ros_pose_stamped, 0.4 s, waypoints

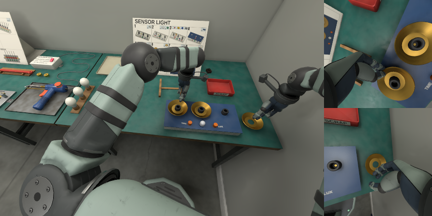R 531 -233 94, -45 35 -82, 62 -53 -57, 18, tips 13 23 104, 20 54 105, 6 54 105, -8 34 55. L 536 90 53, -68 2 -73, -73 -2 68, 0, tips 12 -31 104, 20 -43 106, 5 -45 105, -8 -36 47. Base. Head 22 54. Camera 123 27 547, 54 22 -81, 37 -93 0
right_pose: {position: {x: 0.5313, y: -0.2327, z: 0.0936}, orientation: {x: -0.864, y: -0.404, z: 0.139, w: 0.266}}
right_gripper: {position: 0.0181}
right_thumb: {thumb_x: 0.0128, thumb_y: 0.0232, thumb_z: 0.1040}
right_index: {index_x: 0.0201, index_y: 0.0539, index_z: 0.1051}
right_middle: {middle_x: 0.0056, middle_y: 0.0539, middle_z: 0.1049}
right_ring: {ring_x: -0.0084, ring_y: 0.0341, ring_z: 0.0555}
left_pose: {position: {x: 0.5362, y: 0.0899, z: 0.0530}, orientation: {x: 0.661, y: -0.655, z: -0.268, w: 0.250}}
left_gripper: {position: 0.0000}
left_thumb: {thumb_x: 0.0121, thumb_y: -0.0311, thumb_z: 0.1043}
left_index: {index_x: 0.0200, index_y: -0.0426, index_z: 0.1056}
left_middle: {middle_x: 0.0048, middle_y: -0.0446, middle_z: 0.1049}
left_ring: {ring_x: -0.0082, ring_y: -0.0358, ring_z: 0.0467}
base: {forward: 0.0000, left: 0.0000, turn_left: 0.000}
head: {pan: 0.384, tilt: 0.944}

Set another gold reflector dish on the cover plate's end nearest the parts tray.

right_pose: {position: {x: 0.5549, y: -0.2221, z: 0.0833}, orientation: {x: -0.739, y: -0.596, z: 0.211, w: 0.233}}
right_gripper: {position: 0.0140}
right_thumb: {thumb_x: 0.0128, thumb_y: 0.0267, thumb_z: 0.1035}
right_index: {index_x: 0.0200, index_y: 0.0519, index_z: 0.1055}
right_middle: {middle_x: 0.0056, middle_y: 0.0526, middle_z: 0.1053}
right_ring: {ring_x: -0.0084, ring_y: 0.0331, ring_z: 0.0555}
left_pose: {position: {x: 0.5428, y: 0.0897, z: 0.0573}, orientation: {x: 0.660, y: -0.656, z: -0.268, w: 0.249}}
left_gripper: {position: 0.0177}
left_thumb: {thumb_x: 0.0130, thumb_y: -0.0236, thumb_z: 0.1040}
left_index: {index_x: 0.0203, index_y: -0.0567, index_z: 0.1040}
left_middle: {middle_x: 0.0048, middle_y: -0.0528, middle_z: 0.1053}
left_ring: {ring_x: -0.0082, ring_y: -0.0348, ring_z: 0.0507}
base: {forward: 0.0000, left: 0.0002, turn_left: 0.000}
